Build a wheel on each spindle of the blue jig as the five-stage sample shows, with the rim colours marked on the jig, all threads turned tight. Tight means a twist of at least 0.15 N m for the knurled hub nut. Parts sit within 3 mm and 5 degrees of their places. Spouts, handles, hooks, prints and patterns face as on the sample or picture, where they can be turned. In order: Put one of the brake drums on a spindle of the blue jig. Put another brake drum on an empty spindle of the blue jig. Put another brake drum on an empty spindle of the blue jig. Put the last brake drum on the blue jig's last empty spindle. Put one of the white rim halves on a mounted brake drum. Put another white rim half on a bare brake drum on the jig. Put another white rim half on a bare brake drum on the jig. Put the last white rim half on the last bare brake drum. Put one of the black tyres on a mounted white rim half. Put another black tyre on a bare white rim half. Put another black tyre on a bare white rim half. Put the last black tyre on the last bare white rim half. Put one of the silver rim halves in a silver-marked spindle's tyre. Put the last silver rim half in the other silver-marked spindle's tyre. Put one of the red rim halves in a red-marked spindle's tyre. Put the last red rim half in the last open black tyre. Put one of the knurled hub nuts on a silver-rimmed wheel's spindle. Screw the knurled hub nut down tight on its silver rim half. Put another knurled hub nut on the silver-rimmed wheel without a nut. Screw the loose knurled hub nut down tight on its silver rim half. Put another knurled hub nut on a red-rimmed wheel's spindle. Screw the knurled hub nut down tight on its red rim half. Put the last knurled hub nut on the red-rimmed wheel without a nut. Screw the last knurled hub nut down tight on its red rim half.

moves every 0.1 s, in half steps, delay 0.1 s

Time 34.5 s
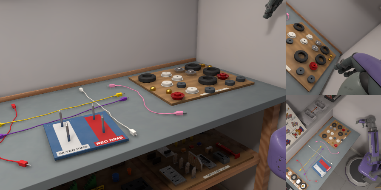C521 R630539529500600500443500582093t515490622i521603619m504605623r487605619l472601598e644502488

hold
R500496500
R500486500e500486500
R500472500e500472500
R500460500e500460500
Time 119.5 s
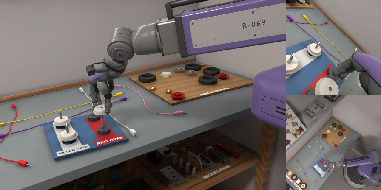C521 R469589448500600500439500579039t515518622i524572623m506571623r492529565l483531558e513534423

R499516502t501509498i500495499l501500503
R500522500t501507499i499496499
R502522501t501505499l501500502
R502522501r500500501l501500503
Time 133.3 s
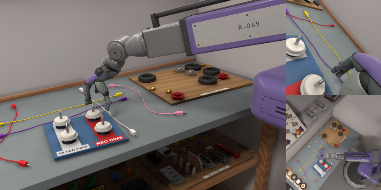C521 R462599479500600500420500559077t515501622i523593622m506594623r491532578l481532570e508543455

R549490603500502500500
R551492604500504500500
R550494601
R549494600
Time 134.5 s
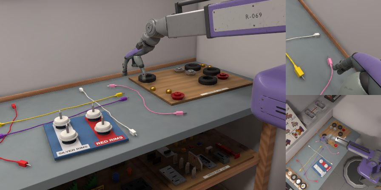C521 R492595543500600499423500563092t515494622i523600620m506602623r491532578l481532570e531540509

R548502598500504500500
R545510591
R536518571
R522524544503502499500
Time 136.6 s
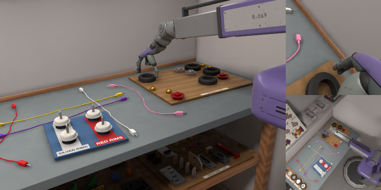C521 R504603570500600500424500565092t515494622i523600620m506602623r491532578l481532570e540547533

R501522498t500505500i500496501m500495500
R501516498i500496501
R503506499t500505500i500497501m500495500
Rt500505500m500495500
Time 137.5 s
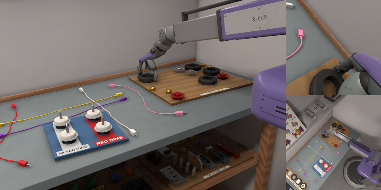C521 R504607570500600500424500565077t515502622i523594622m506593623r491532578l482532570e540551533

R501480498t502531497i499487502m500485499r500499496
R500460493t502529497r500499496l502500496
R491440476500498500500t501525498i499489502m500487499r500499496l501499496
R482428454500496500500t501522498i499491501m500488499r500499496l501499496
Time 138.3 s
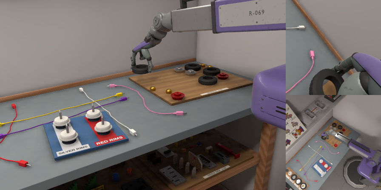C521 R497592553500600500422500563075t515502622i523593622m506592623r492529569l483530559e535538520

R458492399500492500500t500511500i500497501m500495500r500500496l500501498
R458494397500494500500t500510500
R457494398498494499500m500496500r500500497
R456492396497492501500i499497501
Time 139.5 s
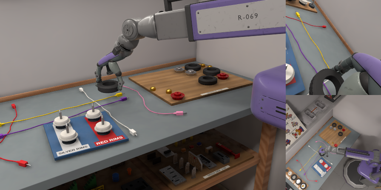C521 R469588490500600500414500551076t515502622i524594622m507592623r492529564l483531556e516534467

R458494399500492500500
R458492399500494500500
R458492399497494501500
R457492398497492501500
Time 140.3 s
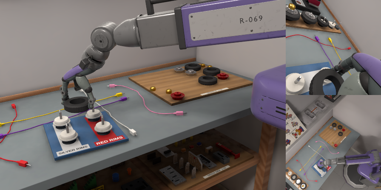C521 R450586447500600500409500542076t515502622i524594622m507592623r492529564l483531556e502532434

R476508440
R485510463497498501500
R494508482497498501500
hold
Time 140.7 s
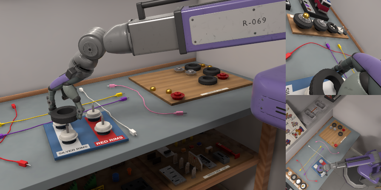C521 R445588436500600500408500540076t515502622i524594622m507592623r492529564l483531556e497534424

hold
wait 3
R502498504
hold
Rt501511500i499497501m500495500
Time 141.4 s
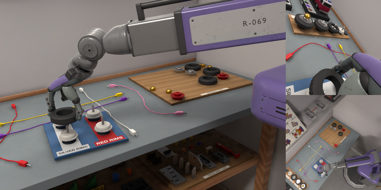C521 R445589436500600500408500540076t515502622i524594622m507592623r492529564l483531556e496534424

hold
hold
R503510499
R503522499t501512500i500496501m500494500
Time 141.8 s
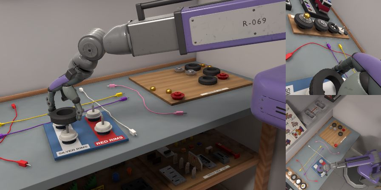C521 R445589436500600500408500540076t515502622i523594622m506592623r492529564l483531556e496534424

R502536501
R502542501
R502540501
R503530499t500509500i499497501m500496500
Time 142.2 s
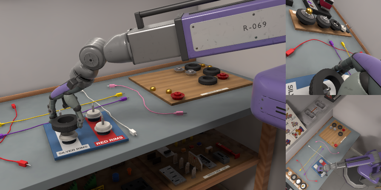C521 R445596436500600500408500540076t516502622i524594622m506592623r492529564l483531556e496540424

R503524499t500503500i500499500m500499500r500500499
R502518501t500499500i500501500m500501500r500500501
R502510501r499500500
Rt500499500i500501500m500501500r500500499
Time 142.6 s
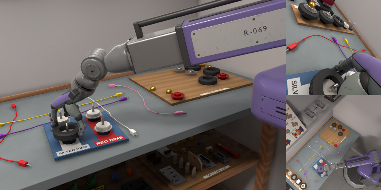C521 R445602436500600500408500540078t516501622i524595622m506593623r492529564l483531556e496545424

Rt500499500i500501500m500501500r500500499
Rt500497500i500503499m500503500
Rt500493500i500506498m500507500r500500503l500499504
Ri500505499r499501507l499500505
Rr499501505l500500509
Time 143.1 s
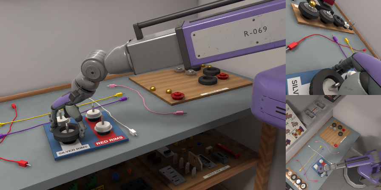C521 R445602436500600500408500540086t516497622i524599621m506597623r492529565l483531557e496546424

Rm500502500r500500503l500501505
R502494501r500502507l500502505
R502478501i500499500l500502504
R504458505l500501503
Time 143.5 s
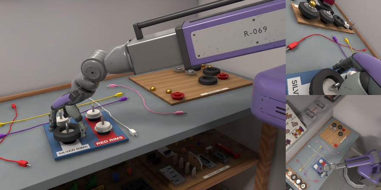C521 R445602436500600500408500540093t515493622i524601620m506602623r492530573l482531565e496545424

R516440524500502500500l500500504
R531436549500504500500r500500501
R546454575500508500500l500500502
R558480589500510500500l500500501
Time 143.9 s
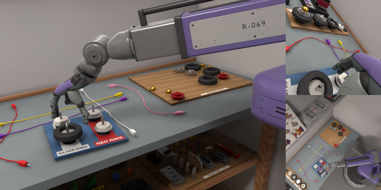C521 R448592441500600500409500541093t515493622i524600620m506602623r492531578l482532569e499537428

R562496597500510500500
R565500596502510501500
R566502595502510501500
R572502593501510498500
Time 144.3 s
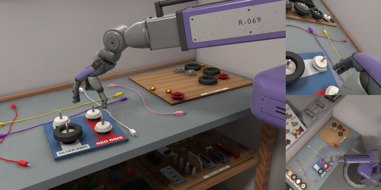C521 R460589460500600499412500547093t515493622i524600620m506602623r492531578l482532570e510535442

R571502591501510498500
R574502590501510498500
R575502588500510500500
R579502589500510500500
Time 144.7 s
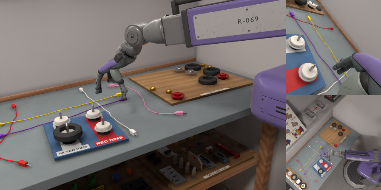C521 R473590477500600499415500553093t516493622i524600620m506602623r492531578l482532570e522535455

R579502586503510499500
R581502582503510499500
R584502582501510498500
R585502580501510498500
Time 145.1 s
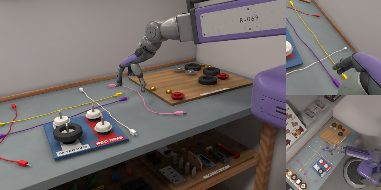C521 R491591497499600500419500559093t516493622i524600620m506602623r492531578l482532570e535536468

R585502580501510498500
R588502578500510500500
R588502575500510500500
R590502574501510498500
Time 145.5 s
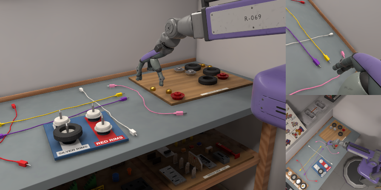C521 R509592514500600499424500565093t516493622i524600620m506602623r492531578l482532570e548536480

R593502571501510498500
R594502569503510499500
R595502567503510499500
R594502565501510498500
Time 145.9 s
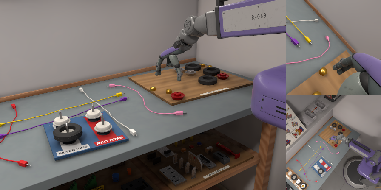C521 R528592529499600500429500570093t516493622i524600620m506602623r492531578l482532570e562537491

R597502564501510498500
R598502562500510500500
R600504559500510500500
R599508556501510498500
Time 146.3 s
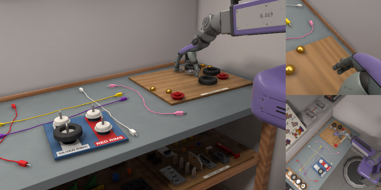C521 R548593542499600500434500575093t516493622i524600620m506602623r492531578l482532570e577538501

R593516550501510498500
R585522545501508498500
R559526529501506498500
R533528515
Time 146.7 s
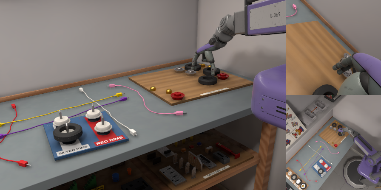C521 R567596553499600500439500579093t516493622i524600620m506602623r492531578l482532570e592541510

R513518506
hold
hold
hold
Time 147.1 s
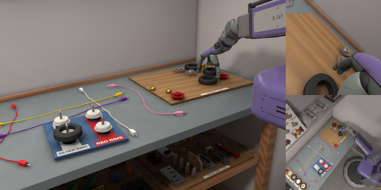C521 R572600555500600500440500580093t516493622i524600620m506602623r492531578l482532570e595544512

hold
hold
R499500497
hold
R499498497
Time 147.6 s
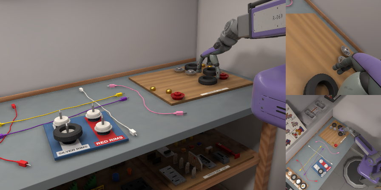C521 R571600555500600500440500580093t516493622i524600620m506602623r492531578l482532570e595544511

hold
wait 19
R501508498
R503518499
R503524499
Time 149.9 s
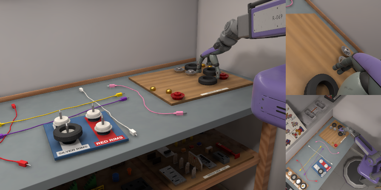C521 R571601555500600500440500580093t516493622i524600620m506602623r492531578l482532570e595544511

R500526500t499502500i500492503m500499500
R500522500t499505500m500496500
R500516500m500492500
Rt500505500i500499500m500496500
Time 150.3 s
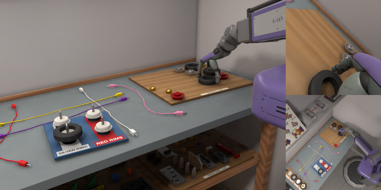C521 R571606555500600500440500580087t515495622i524594622m506600623r492531578l482532570e595549511

Rt500505500i500499500m500496500
Rt500502500m500496500
Rt501516501i499491502m500492500r500500498l501500499
Rt502532498i499482502m500485499r500499496l501499497
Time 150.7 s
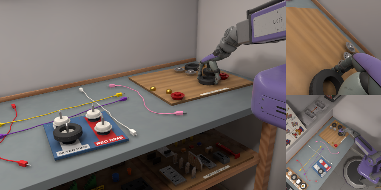C521 R571607555500600500440500580079t515499622i524593622m506594623r492531578l482532570e595550511

Rt502534497i499482502m500485499l501499496
R501496498t501526498i499486501m500490499r500499496l502499496
R499482497t501522499i499490501m500493499r500499496l502500496
R496462495t502519500i499491501m500495500r500499496l501500496
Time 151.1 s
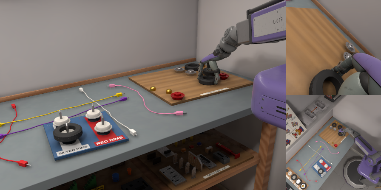C521 R572607555500600500440500580074t514501622i524591623m506590623r492530575l483531566e595550511

R481442486t502517500i499493501m500496500r500499496l501499496
R461432471500498500500t502514500i499494501m500498500r500499496l500499496
R440444456500494500500t502512500i499495501m500498500r500499496l500500497
R423462446499492502500t501511500i499495501m500499500r500499496
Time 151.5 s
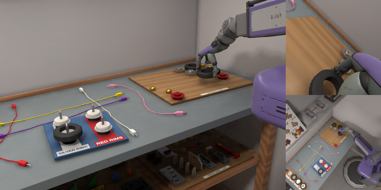C521 R567597552500600500439500579075t515500622i524591623m506591623r492529570l484530560e591541508

R414478438499492502500t501509501i499496501m500499500r500499496l500501498
R412490437500492500500t500508501m500499500r500500496
R410496436500492500500m500499500
R410496436499492502500t501511500
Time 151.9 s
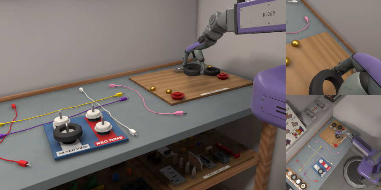C521 R550591540500600500435500576076t515500623i524592622m506592623r492528566l483531557e579536498

R412494437499492502500t501517500i499492501m500495500r500501498l501500501
R412494437499492502500t501520499i499490501m500493500
R411494438499492502500t501521499i499487501m500491499
R411496438499492502500t501519499i499488501m500492499
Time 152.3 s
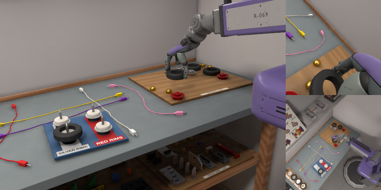C521 R531591527500600500431500572075t515501622i524592622m506591623r492529565l484531557e564535488

R414496438499492502500t501513500i499492501m500495500
R412494437499492502500t500510500i500494501m500498500r499500498
R412494437499492502500t500508500i500495501m500499500l500500501
R414494438500492500500t500506500i500496501m500499500r499501499l500500502
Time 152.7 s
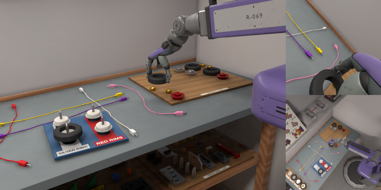C521 R512590514500600500427500568075t515501622i524591622m506591623r492529565l484531557e550535478

R412494437499492502500t500504500i499496501m500499500r500501502l500500504
R412494437499492502500t500507500i499494501m500498500
R412494437499492502500t500509500m500497500r500500499
R412494437499492502500t501510500i499493501r500500497l501500500
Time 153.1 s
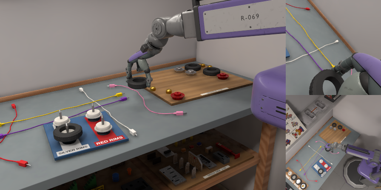C521 R493589501501600500423500564076t515500622i524592622m506592623r492530567l483531559e535534469

R413494439499492502500r500500496l501500499
R413494439499494502500l501500498
R412494437501492503500m500497500
R414494438501492503500t500511500m500496500
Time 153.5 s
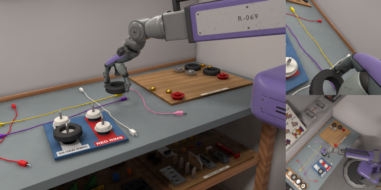C521 R474588488501600500420501560076t515501622i524592622m506592623r492529565l483531558e519534461

R414494438499492502500i500492501
R414494438499492502500
R412494437500492500500
R414496438500492500500t501508500i499495501m500498500
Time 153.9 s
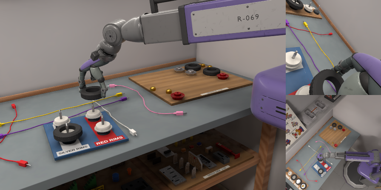C521 R456588475500600500417500555075t515501622i524591622m506592623r492529565l483531557e503533452

R420498444499492502500t501506500i499496501m500499500l501500502
R428500449499494502500t500504500r499500501l501500504
R447502460499496502500t500509500i499493501m500497500r499500502
R466504475t500510500m500496500r499500499l500500501
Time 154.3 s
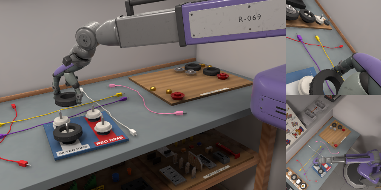C521 R438588463500600500414500551076t515501622i524592622m506592623r492529565l483531558e487534444

R486504489499498502500t500511500i499492501r500500497
Rt500512500m500495500r500500496l501500499
Rt500510500i500493501m500496500l501500499
Rt501508500i500495501m500498500
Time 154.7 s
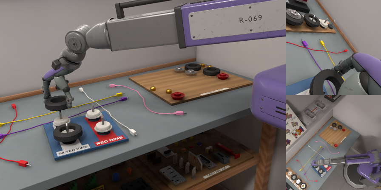C521 R433589459500600500413500550076t515501622i524592622m506592623r492529565l483531558e483535441

Rt501506500i500496501m500499500r500500499l501500502
Rt500504500i499496501r500500502l501500504
R503496502t500508500i499493501m500497500
Rt500510500i499492501m500496500r499500499l501500501
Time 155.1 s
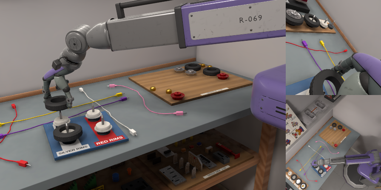C521 R433589459500600500413500550076t515501622i524592622m506592623r492529567l483531559e483535441

R504496500t500511500m500495500r499500497l501500499
Rt500512500i499492501
Rt500509500i499494501m500497500r500500497l500501499
Rt500507500i500495501m501499500l501501500
R502504501t501504500i500496501m501500500r500501500l501500503
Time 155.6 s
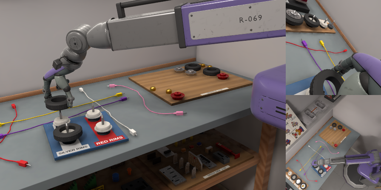C521 R434588459500600500413500550076t514501622i524592622m506592623r492529565l483531558e484535442

R500516500t501508500i499493501m500497500r500500502l501500504
R500530500t501510500m500496500r500500499l501500502
R500542500t500511500i499492501m500495500r500500497l501500499
R503544499t500512500
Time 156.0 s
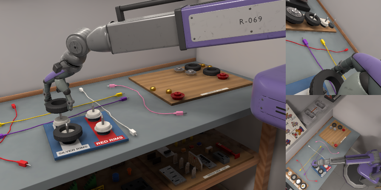C521 R433592459500600500413500550076t515501622i524592622m506592623r492529567l483531560e483538442

R503536499t500511500i500493501m500496500r499500497l500500499
R503526499t500505500i500497500m500498500r500500499
R502520501t501500500i499500500m500501500r500500501l500500501
R502514501t500499500i500501500
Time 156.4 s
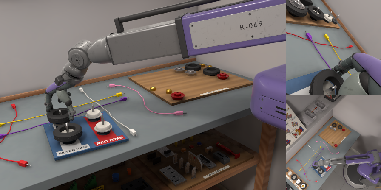C521 R433600459500600500413500550076t515501622i524592622m506592623r492529565l483531557e483545442

R503506499t500499500
Rt500499500i500501500m500501500
Rt500498500m500502500
Rt500495500i499504499m500505500r500500501l500500501
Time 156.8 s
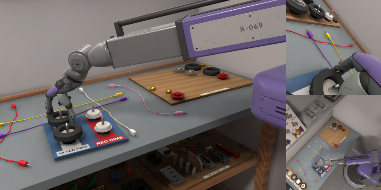C521 R433602459500600500413500550079t515499622i524594622m506593623r492529566l483531558e483546442

Rt500492500i500508498m500508500r500500503l500501504
Rt500495500r499500503l500501505
Rt500499500i500503499r499500503l500500505
Rr499501503l500500506
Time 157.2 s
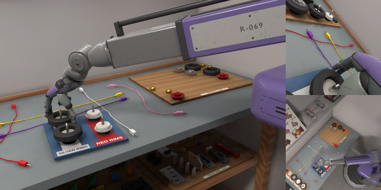C521 R433602459500600500413500550093t515492622i524601620m507601623r492529570l482531563e483546442

R502488501r500501503l501500506
R503470502r500501503
R514452516r500501503l500501503
R532440536500502500500r500501503
R552448557500506500500l500501502
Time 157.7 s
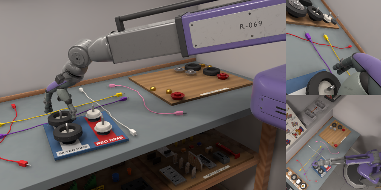C521 R434597460500600500413500550093t515493622i524601620m507602623r492531575l482531568e484542443

R565470573500508500500l500501502
R574490583500506500500
R579498586500506500500
R577500585501508498500
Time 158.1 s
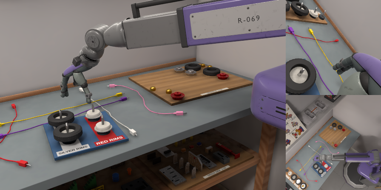C521 R447590475500600500415500553093t515493622i524601620m507602623r492531578l482532570e495536453

R576500587501508498500
R576500587500508500500
R575500584502506501500
R575500584503506499500
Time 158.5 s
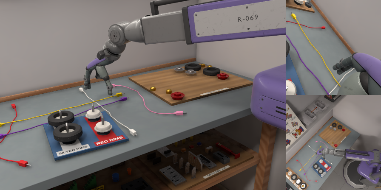C521 R462591492500600499418500558093t515493622i524601620m507602623r492531578l481532570e508536467

R575500584501508498500
R575502584500508500500
R577502585500508500500
R576500587501508498500
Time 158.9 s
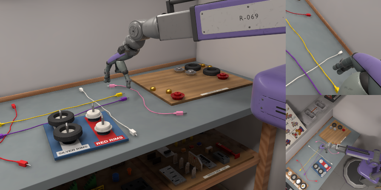C521 R478591510500600500421500562093t515493622i524601620m507602623r492531578l481532570e521537480

R575500584501508498500
R577500585502506501500
R575500584502506501500
R574500585501508498500
